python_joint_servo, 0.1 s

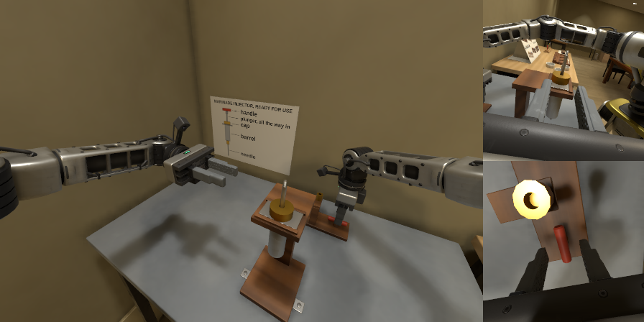R joints 90 35 -113 52 -76 72 -42, 575 -322 58, -1 0 -100, 85 -53 0, 44. L joints 92 29 -106 64 9 87 -103, 452 28 296, -53 -85 0, -85 53 0, 34. Torso joints 406. Base. Camera 131 -1 506, 88 -1 -48, -1 -100 0
right.servo_j([1.568, 0.605, -1.968, 0.915, -1.322, 1.262, -0.741])
right.gripper.move(0.044)
left.servo_j([1.600, 0.498, -1.859, 1.123, 0.152, 1.527, -1.805])
left.gripper.move(0.034)
torso.move(0.406)
base.move(0.000, 0.000, 0.000)

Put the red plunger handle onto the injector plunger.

right.servo_j([1.564, 0.603, -1.968, 0.913, -1.322, 1.258, -0.740])
